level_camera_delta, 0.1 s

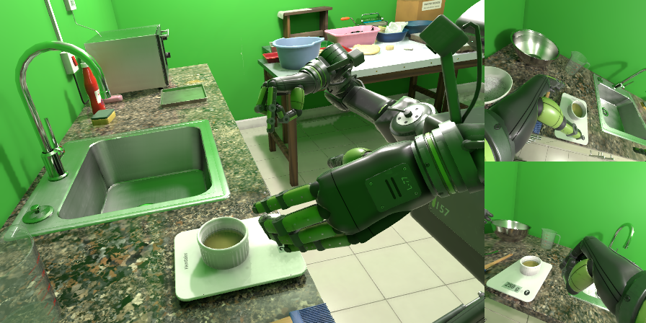R 31 270 639, -39 74 -54, -83 -54 -15, 0, tips 21 44 80, 17 48 124, 6 43 74, -10 40 66, -22 38 60. L 48 227 349, -44 47 76, 81 -16 56, 96, tips 15 12 123, 21 -106 124, 4 -106 125, -13 -107 122, -28 -104 102. Camera 1362, -5 47 88, 100 10 0

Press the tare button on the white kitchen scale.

R494519475509484506500t500500500i500499500m500500500r500500500l500500501 L499500500500500500500
